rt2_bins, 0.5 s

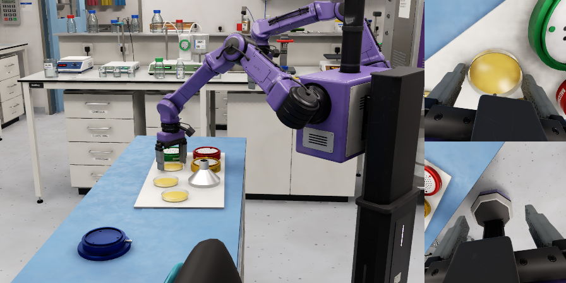R 509 -123 269, 0 0 -100, 0 -100 0, 94. L 568 300 27, 0 0 -100, 0 -100 0, 94. Camera -724 1392 606, 68 -68 -28, -71 -70 -1

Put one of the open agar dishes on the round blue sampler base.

0 128 128 128 128 128 128 0 128 128 128 128 128 128 38
